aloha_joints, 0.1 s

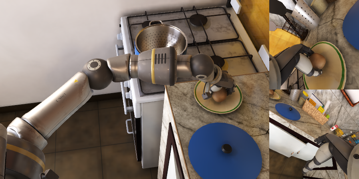R joints 159 19 -72 123 -86 106 -76, 509 30 1112, 0 0 -100, 100 0 0, 81, tips 13 -10 103, 18 89 104, 3 90 105, -11 90 102, -24 88 86. L joints -43 119 84 60 74 -61 14, 809 550 947, -4 17 -98, -97 -25 0, 44, tips 13 -11 105, 18 -67 105, 3 -68 105, -10 -64 102, -23 -63 92. Torso joints 101. Camera 613 -87 1761, -10 61 -79, 99 12 -3
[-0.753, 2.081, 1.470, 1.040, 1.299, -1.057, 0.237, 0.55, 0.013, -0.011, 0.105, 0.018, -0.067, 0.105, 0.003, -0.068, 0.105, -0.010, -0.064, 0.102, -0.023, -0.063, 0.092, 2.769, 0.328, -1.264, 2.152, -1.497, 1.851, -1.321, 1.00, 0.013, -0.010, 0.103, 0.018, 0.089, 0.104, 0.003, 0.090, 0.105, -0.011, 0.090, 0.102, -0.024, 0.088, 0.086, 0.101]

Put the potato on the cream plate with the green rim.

[-0.753, 2.081, 1.470, 1.039, 1.300, -1.057, 0.236, 0.57, 0.013, -0.010, 0.104, 0.018, -0.068, 0.105, 0.003, -0.069, 0.105, -0.010, -0.065, 0.102, -0.023, -0.064, 0.092, 2.770, 0.328, -1.263, 2.152, -1.496, 1.852, -1.322, 1.00, 0.013, -0.010, 0.103, 0.018, 0.089, 0.104, 0.003, 0.090, 0.105, -0.011, 0.090, 0.102, -0.024, 0.088, 0.086, 0.101]
